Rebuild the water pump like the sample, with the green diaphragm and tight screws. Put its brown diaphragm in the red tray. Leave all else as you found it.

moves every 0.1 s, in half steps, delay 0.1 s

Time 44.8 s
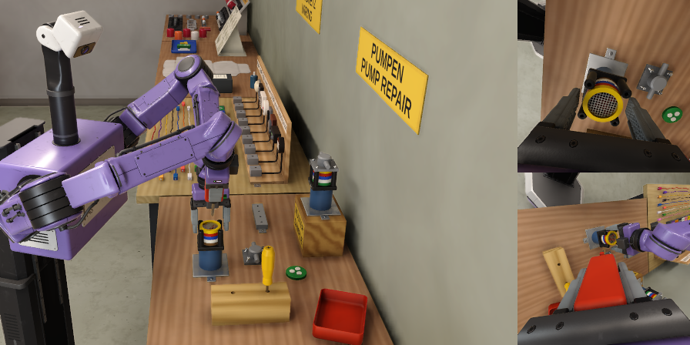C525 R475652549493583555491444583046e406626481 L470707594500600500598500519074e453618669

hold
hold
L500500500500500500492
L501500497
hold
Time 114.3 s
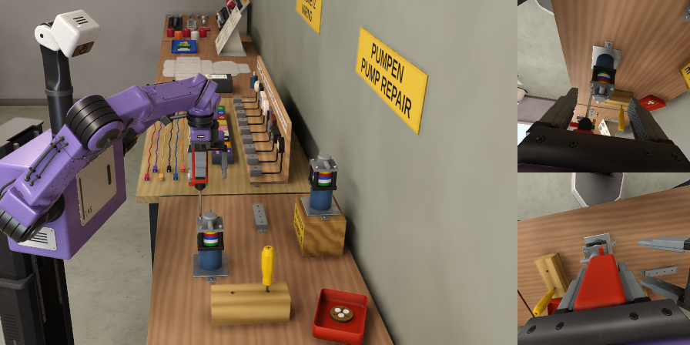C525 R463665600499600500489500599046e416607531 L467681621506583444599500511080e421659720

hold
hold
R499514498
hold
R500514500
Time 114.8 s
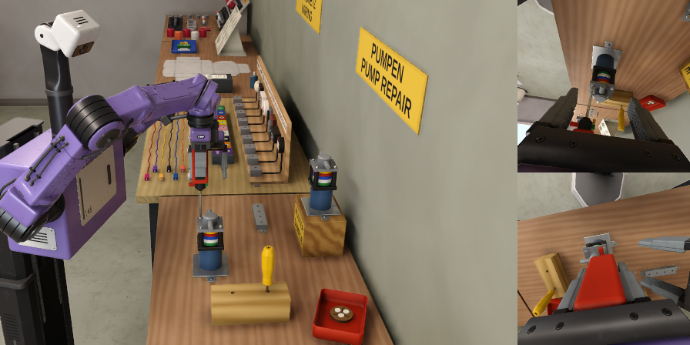C525 R463665600499600500489500599046e416607531 L467681621506583444599500511080e421659720

R500514500
hold
R500514500
hold
R499514498
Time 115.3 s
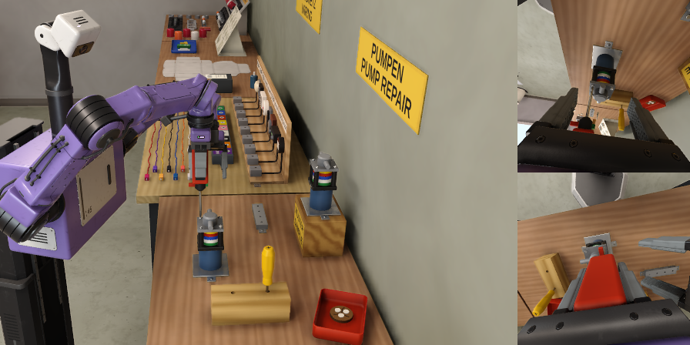C525 R463666600499600500489500599046e416607531 L467681621506583444599500511080e421659720

hold
hold
R500512500
hold
hold
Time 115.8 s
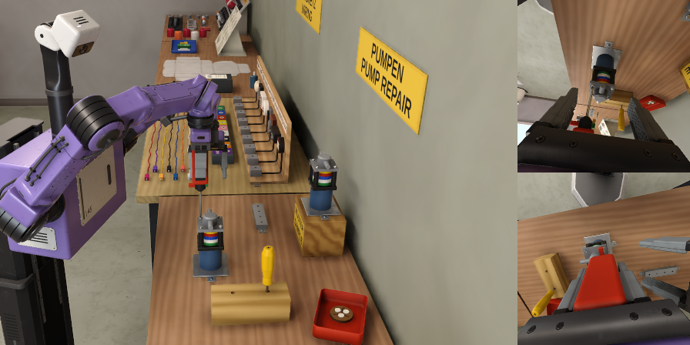C525 R463666600499600500489500599046e416607531 L467681621506583444599500511080e421659720

hold
hold
hold
hold
R499510498
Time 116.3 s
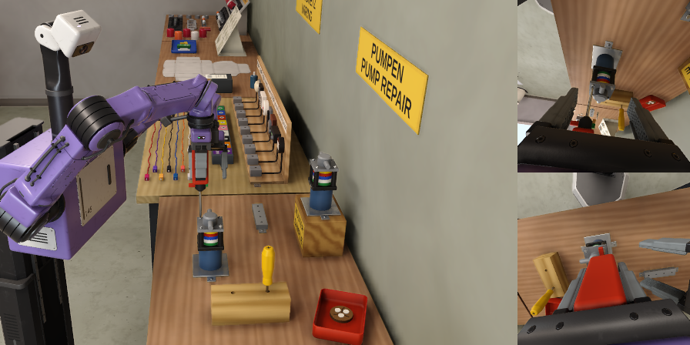C525 R463666600499600500487500599046e416607531 L467681621506583444599500511080e421659720

R497500499
R499484498
R504456494
R514430486
R537428468e500498500
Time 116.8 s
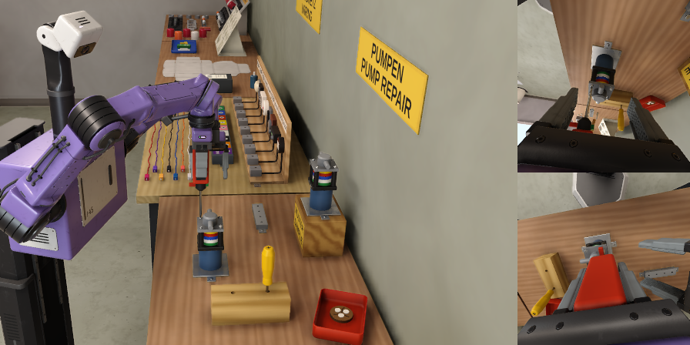C525 R464663599498600500488500599046e416607531 L468681621506583444599500511080e421659720

R555470451499500498500e519514489
R571504443
R568522446
R545530465
R516530486
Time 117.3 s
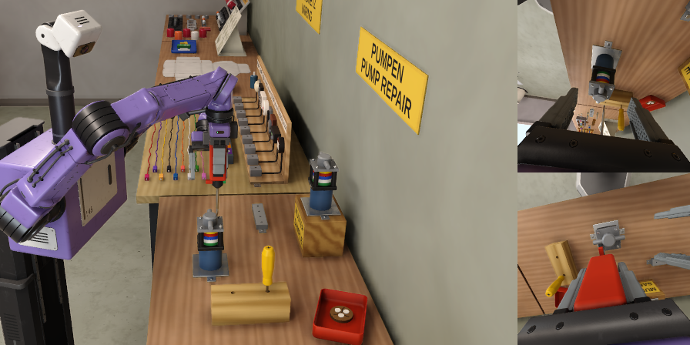C525 R477659589498600499489500599046e418609529 L468681621506583444599500511080e421659720

R499520498
hold
hold
hold
hold
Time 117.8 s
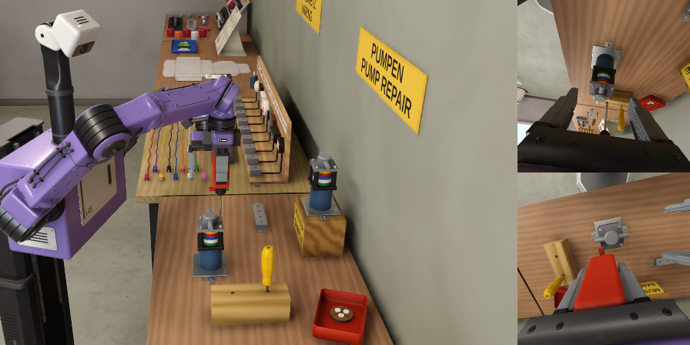C525 R477663588499600499489501599046e420610528 L467681621506583444599500511080e421659720

R498504501
R498512501
R498520501
R500518500
R497512499
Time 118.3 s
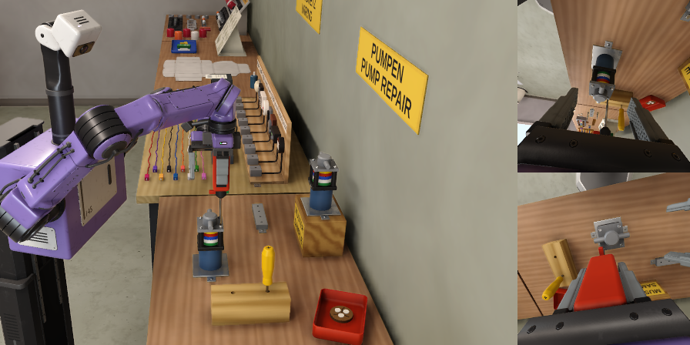C525 R477665588499600499489501599046e420611528 L467681621506583444599500511080e421659720

hold
R500512500
hold
hold
hold
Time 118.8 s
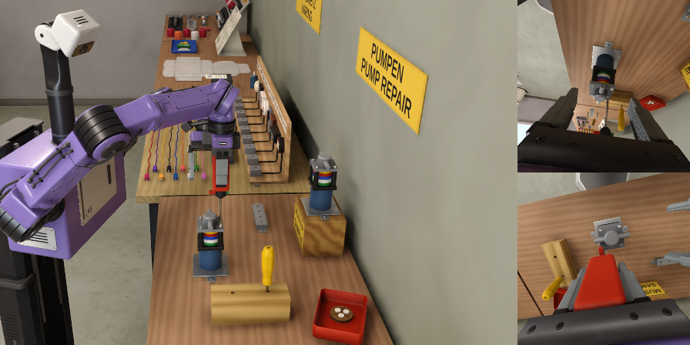C525 R477665588499600499489501599046e420611527 L467681621506583444599500511080e421659720

hold
R500512500
hold
R500512500
hold
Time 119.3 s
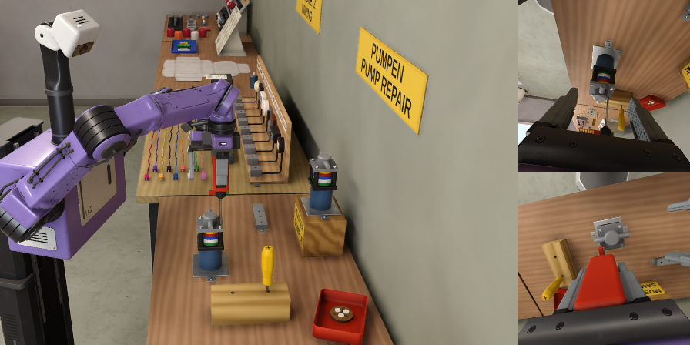C525 R477665588500600499489501599046e420611528 L467681621506583444599500511080e421659720

hold
R500512500
R500514500
hold
hold
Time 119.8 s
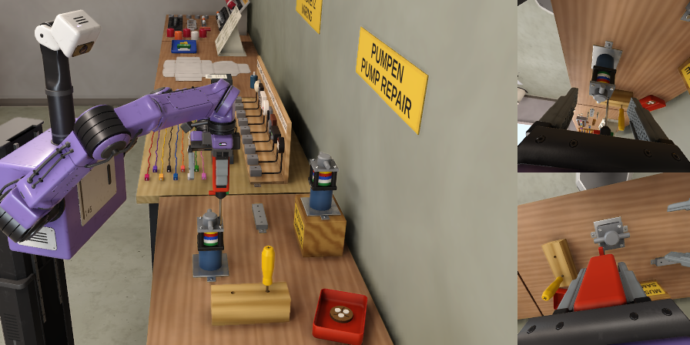C525 R477665588500600499489501599046e420611527 L467681621506583444599500511080e421659720

hold
hold
hold
R500514500
hold
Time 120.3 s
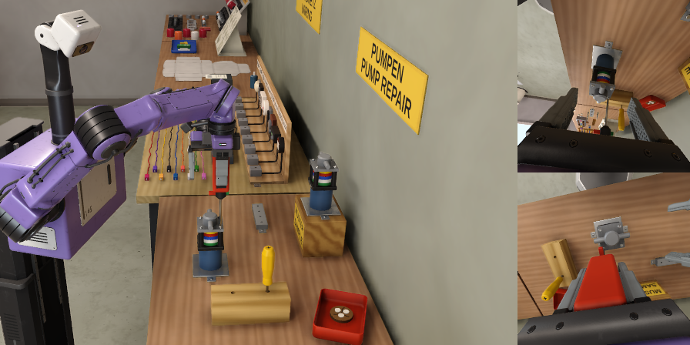C525 R477665588500600499489501599046e420611527 L467681621506583444599500511080e421659720

hold
hold
R500514500
hold
hold
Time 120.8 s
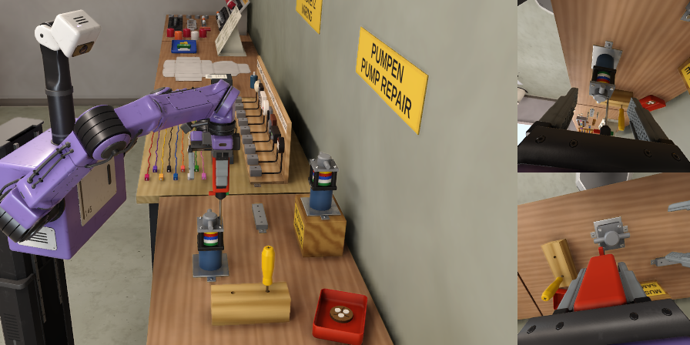C525 R477666588500600499489501599046e420611527 L467681621506583444599500511080e421659720

hold
hold
hold
hold
hold
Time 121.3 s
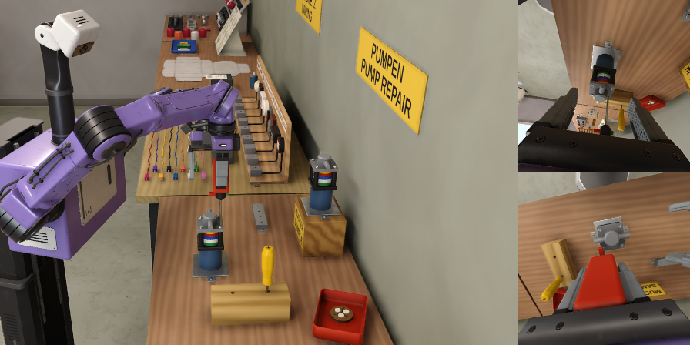C525 R477666588500600499489501599046e420611527 L467681621506583444599500511080e421659720

hold
hold
hold
hold
hold
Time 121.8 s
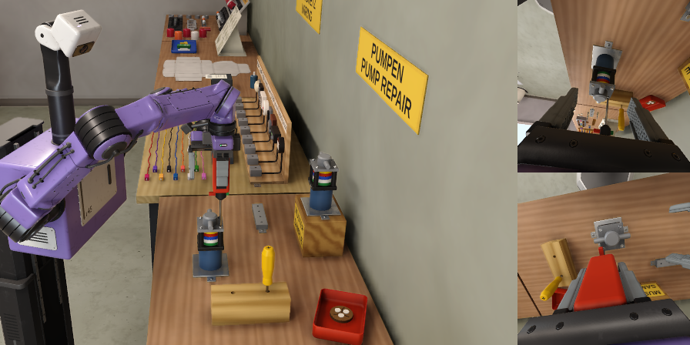C525 R477666588499600499487501599046e420611527 L467681621506583444599500511080e421659720

hold
hold
hold
hold
R500508500 L501500502500500500503
R500498500 L499494509
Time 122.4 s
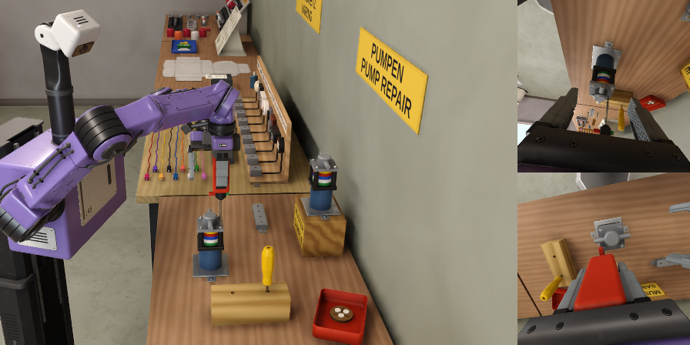C525 R477666588500600499488501599046e420611527 L467681621506583444599500511080e421659720

R499484498501502502500e500502500 L497486520
R501452496501500502500e495496504 L492476537
R499422492500496500500e490490508 L488468551500500500506
R500422481499482498500 L483460559
R501456468499468498500 L480460564500500500504
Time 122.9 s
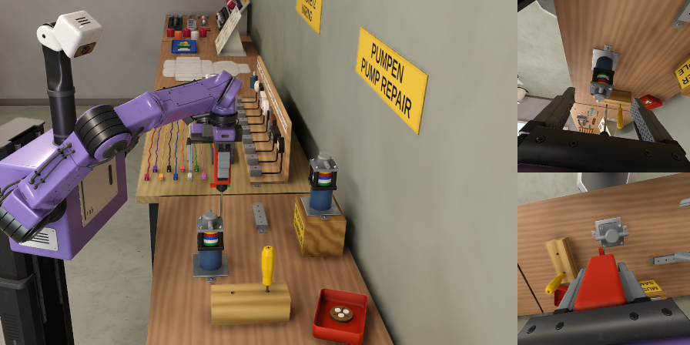C525 R478660587499600500487500599046e419610528 L466677627506583444599500511089e418663721

R510486456500460500500 L485460565
R513502453501458502500 L489464559
R513508453501458502500 L491470548
R507508455500456500500 L492478537
R506506456500456500500e511522458 L493488522
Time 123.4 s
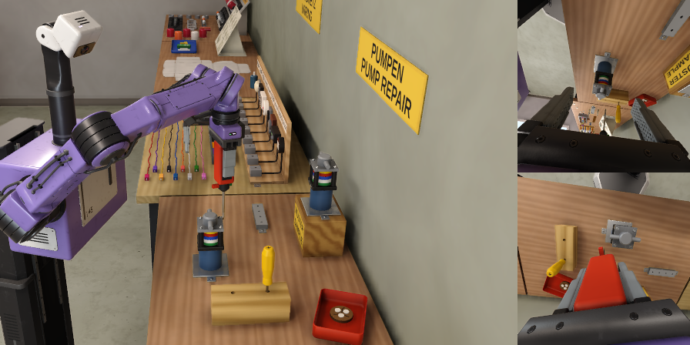C525 R480655578499600500457500590046e420612521 L463668641506582444599500511093e411669723

R507506455500456500500e511522458
R509508454500458500500e509524461
R511508454500458500500e508522463
R509508454500458500500
R508506457500458500500
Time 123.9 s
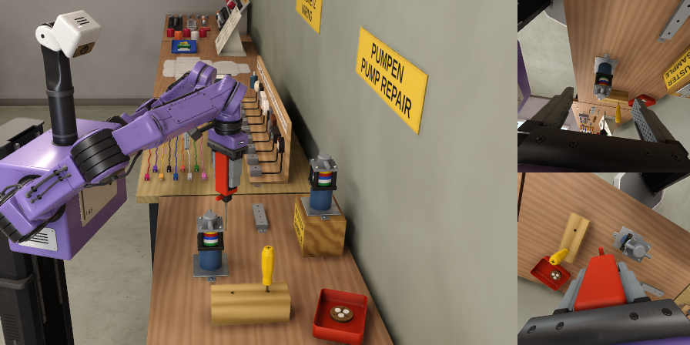C525 R482657568499600500429500570046e422617512 L462667643506583444599500511093e411670723

R507506455497458499500
R509506454498458501500
R509506454500456500500
R510506456500458500500e505530466
R508508457500458500500
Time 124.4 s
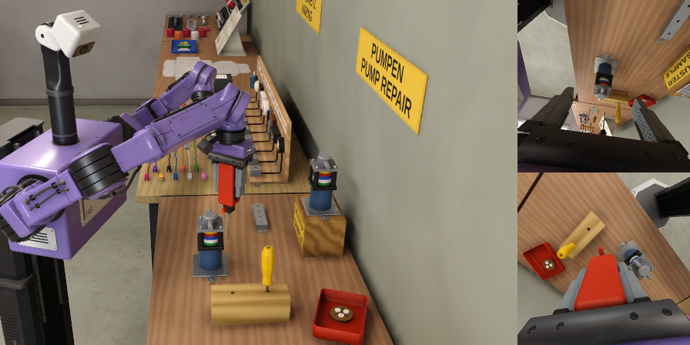C525 R484659558500600499410500543046e423621505 L462667643506583444599500511093e411670723

R507510455500458500500
R509514454500458500500
R509520454500456500500
R510532456500456500500
R508544457500458500500e504550465
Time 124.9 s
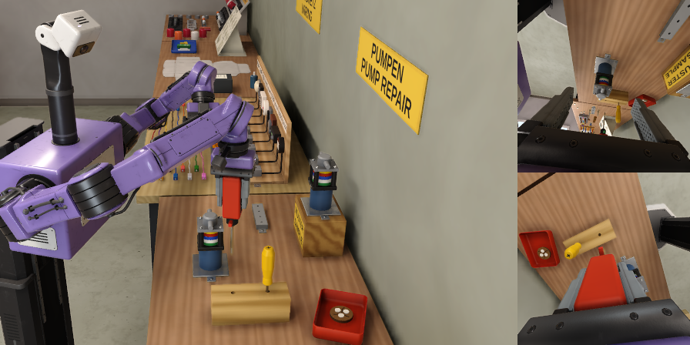C525 R486663547500600499401500511046e423628497 L462667643506583444599500511093e411670723

R507564466500468500500e506560464
R503578473500476500500
R502570487
R500550494
R498524501
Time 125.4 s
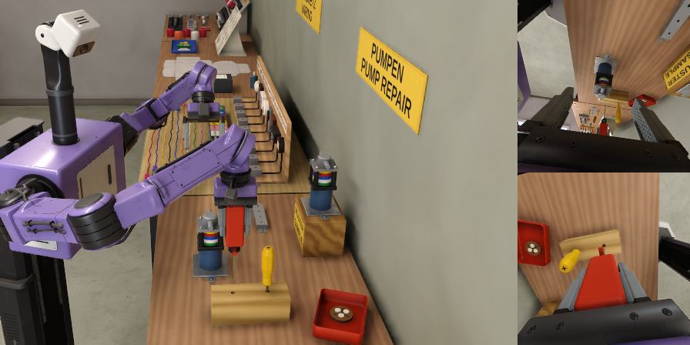C525 R488677541500600500401500490046e424640490 L462667643506583444599500511093e411670723

hold
hold
hold
R499506498
R501514497498500501500
R501526497
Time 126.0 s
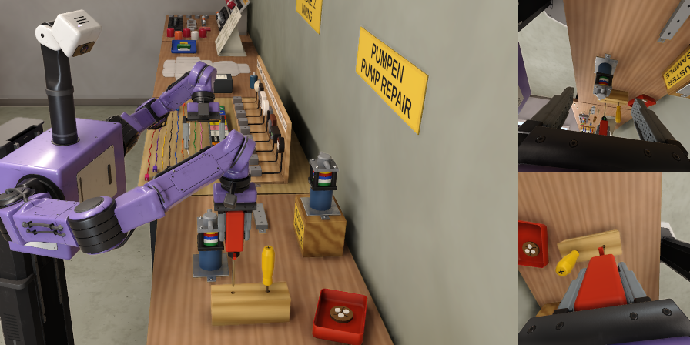C525 R487680541500600499401500490046e424642489 L462667643506583444599500511093e411670723

R499532498
R498546501e504532492
R498556501
R499564498
R500562500
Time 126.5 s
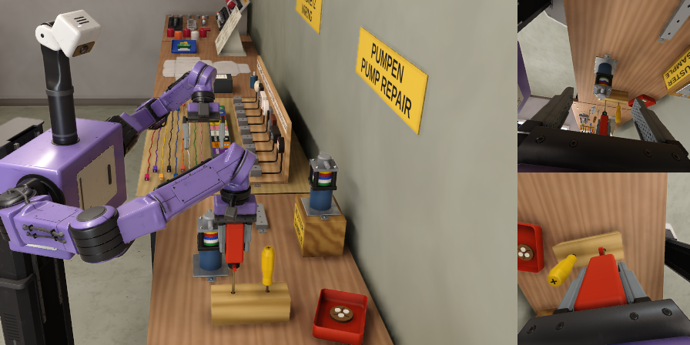C525 R488689541500600499401500490046e425648487 L462667643506583444599500511093e411670723

R500550500
R498534501
hold
hold
R500498500
